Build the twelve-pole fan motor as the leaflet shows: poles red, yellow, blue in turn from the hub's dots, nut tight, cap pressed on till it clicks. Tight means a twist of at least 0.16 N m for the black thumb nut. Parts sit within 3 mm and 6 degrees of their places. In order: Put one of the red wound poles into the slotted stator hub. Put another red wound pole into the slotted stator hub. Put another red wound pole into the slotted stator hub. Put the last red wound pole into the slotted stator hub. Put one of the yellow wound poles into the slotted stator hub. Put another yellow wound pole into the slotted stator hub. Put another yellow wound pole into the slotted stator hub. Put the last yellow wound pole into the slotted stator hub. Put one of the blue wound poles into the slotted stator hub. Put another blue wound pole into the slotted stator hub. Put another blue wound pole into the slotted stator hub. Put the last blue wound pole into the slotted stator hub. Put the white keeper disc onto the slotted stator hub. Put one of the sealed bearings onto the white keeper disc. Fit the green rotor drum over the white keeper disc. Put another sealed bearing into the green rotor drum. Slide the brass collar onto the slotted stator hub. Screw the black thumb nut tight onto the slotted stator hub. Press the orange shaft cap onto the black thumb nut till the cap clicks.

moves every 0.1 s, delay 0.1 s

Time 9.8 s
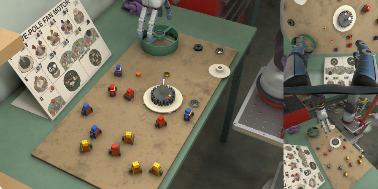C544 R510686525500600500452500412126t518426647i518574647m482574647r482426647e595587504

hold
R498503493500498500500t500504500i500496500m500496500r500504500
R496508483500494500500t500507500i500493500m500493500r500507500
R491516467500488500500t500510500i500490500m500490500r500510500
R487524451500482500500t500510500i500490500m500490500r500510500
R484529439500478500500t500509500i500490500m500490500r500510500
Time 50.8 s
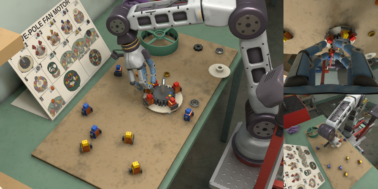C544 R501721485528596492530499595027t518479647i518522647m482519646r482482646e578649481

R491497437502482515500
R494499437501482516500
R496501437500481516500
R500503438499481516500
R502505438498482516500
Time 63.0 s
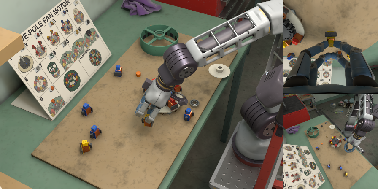C544 R506722462461591511472500404009t518489646i518514646m482506644r482494644e622647484

R541489549500511499500
R537494551500512499500
R531499550501511499500
R522507539501508499500
R513513525501505500500
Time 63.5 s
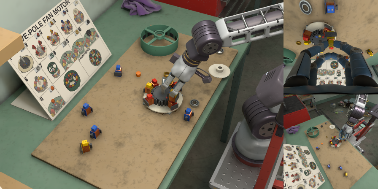C544 R525719486464592517455499411009t518489646i518514646m482506644r482494644e642652481

R506515512
R502511504
R500506501
R500502500
hold
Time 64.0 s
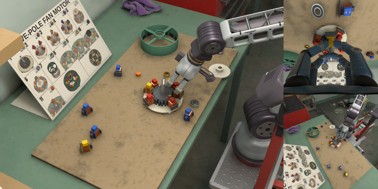C544 R527724491464591519453500412009t518489646i518514646m482506644r482494644e643652479

hold
R500502500
R500504501501500501500
R501508501
R501510500
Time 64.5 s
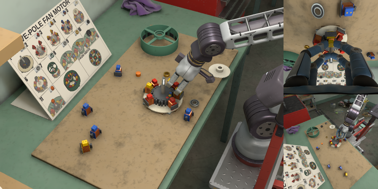C544 R527726491463591520453500412009t518489646i518514646m482506644r482494644e644652480

R500512500
R500512500
R500511500
R500509500
R500505500
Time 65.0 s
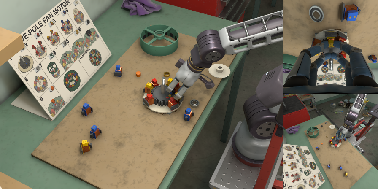C544 R527731491463591520453500412009t518489646i518514646m482506644r482494644e642652480

hold
hold
hold
Rt500506498i500491497m500493497r500507497
R500499500t500502499i500497499m500498499r500502499
R501495500t500499500i500501500m500501500r500499500
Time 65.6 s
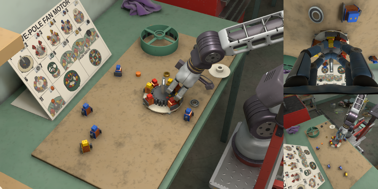C544 R528732491463591520453500412010t518488646i518514646m482506645r482494645e642652480

R501491499
R500485496t500499500i500501500m500501500r500499500
R498481491500498499500m500501500
R488479480499495498500t500496500i500504500m500507501r500493501
R477481467498491496500t500492500i500508500m500512501r500488501
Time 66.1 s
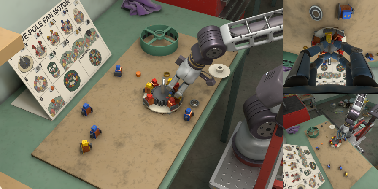C544 R526724487464591518455500410014t518486646i518516646m482509645r482491645e642651482

R466486457497488494500t500490500i500511500m500515501r500485501
R461491452497486493500m500511501
R456495452497485493500i500504501r500493501
R453496453498484493500i500500501
R449498457498484493500
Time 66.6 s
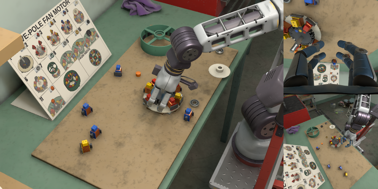C544 R506719463472596507478501402034t518476646i518526647m482523646r482477647e615646481

R447499460498484493500i500499500m500501500
R444501465498485493500
R442501468499485492500
R439503473500484492500
R438504477500484493500
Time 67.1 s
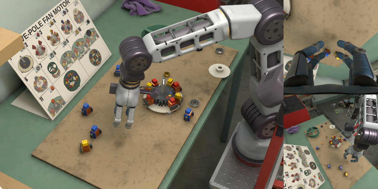C544 R478719445486599500506501400033t518476646i518525647m482524646r482476647e577650471

R437507481500485494500
R440510484500486494500
R449515488501488495500
R461519492501491496500
R477517496
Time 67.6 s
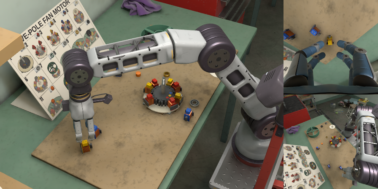C544 R451725438497600499528500404033t518476646i518525647m482524646r482476647e544667463

R490514499500498500500
R498506499
R500503500500500500500
hold
hold
R501503500t500501500i500498500m500499500r500502500
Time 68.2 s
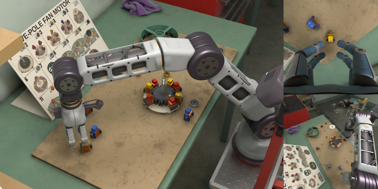C544 R448729437497600499530500405033t518476646i518525647m482524646r482476647e541670463

R501508500t500505500i500495500m500496500r500505500
R500513500i500495500r500505500
R500516500t500504500i500495500m500496500r500505500
R501514500t500504500i500495500m500496500r500505500
R500509500t500504500i500495500m500496500r500505500
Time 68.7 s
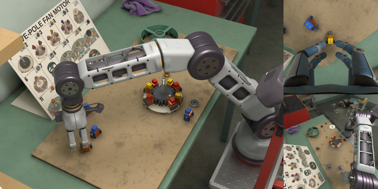C544 R448735437497600499530500405022t518481646i518519647m482520646r482481647e541669463

R500504500t500504500i500495500m500496500r500506500
Rt500504500i500494500m500496500r500506500
Rt500504500i500494500m500496500
Rt500505500m500496500
Rt500499500i500499499m500495500
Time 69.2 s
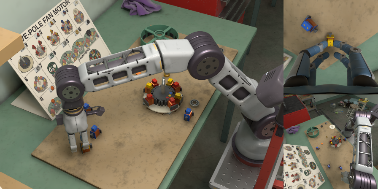C544 R448736437497600499530500405011t518486647i518513647m482515646r482489647e541669463

R500498500t500502499i500495498m500498499r500503499
R500495500t500506497i500489495m500494497r500509496
R502490500t500511496i500484494m500489495r500514494
R510482503500497500500t500512495i500484493m500489495r500513494
R521474508500493500500
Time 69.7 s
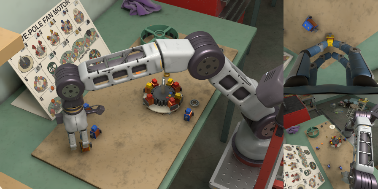C544 R449733437497600499530500405009t518486647i518512647m482508644r482496644e543668463

R536472515500488500500
R548475520500484500500
R555479525500482500500
R557483529500481500500
R556486534500480499500
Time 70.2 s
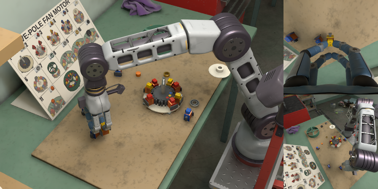C544 R471721447497600498553500415009t518487646i518512647m482508644r482496644e568653471

R554489537501480499500
R550492541501480499500
R548494543501480499500
R544500545500481499500
R540506542500483500500
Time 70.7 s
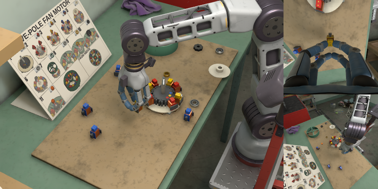C544 R497717467498600497579500439009t518487646i518512647m482508644r482496644e594646479

R529514532501487500500
R518518520501492499500
R507518510
R502513504
hold
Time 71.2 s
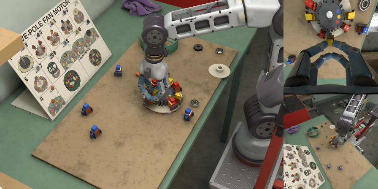C544 R508724479499600496588499452009t518487646i518512647m482508644r482496644e602646480

hold
hold
hold
R500502500501499500500
R501505499502499500500
R501509499
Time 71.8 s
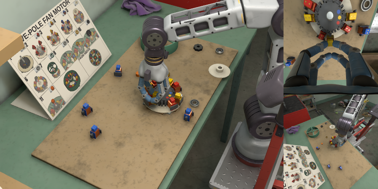C544 R508726479499600497588500453009t518487646i518512647m482508644r482496644e602646480

R501511500
R500512501
R500512500
R500511500
R500509500
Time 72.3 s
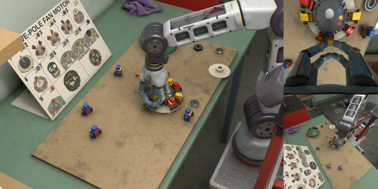C544 R508732479499600498588500453009t518487646i518512647m482508644r482496644e600646480

R500505500
R500502500
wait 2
Rt500506498i500492497m500496498r500504498
R500499500t500499500i500499500m500499500r500501500
R499496499i500501500m500501500r500499500
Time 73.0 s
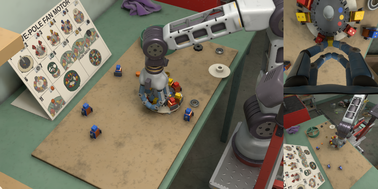C544 R508733479499600499588500453009t519487646i518512647m482508644r482496644e600646480

R498492498t500499500
R495485497499501500500i500501500m500501500r500499500
R489480497t500499500m500501500r500499500
R474479498496502502500t500495500i500506500m500506501r500492501
R458482499493503504500t500492500i500509500m500511502r500485502
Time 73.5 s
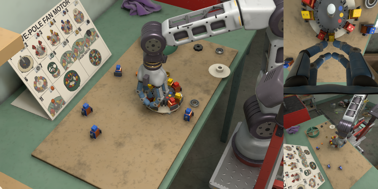C544 R505727478499600497588500452013t519485647i518514647m482510645r482494645e597646480

R445487501490504505500t500491500i500510500m500513502r500484502
R439491501489505506500t500495500r500488501
R436495501489505507500
R435497501490505508500r500496500
R435500501490505508500r500498500
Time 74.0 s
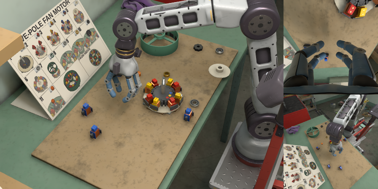C544 R476721477489597481584499446032t518476647i518524647m482523647r482477646e574651483

R437503501490505508500m500501500
R447509501491505507500
R459515501493504505500
R477515500496502504500
R490513500
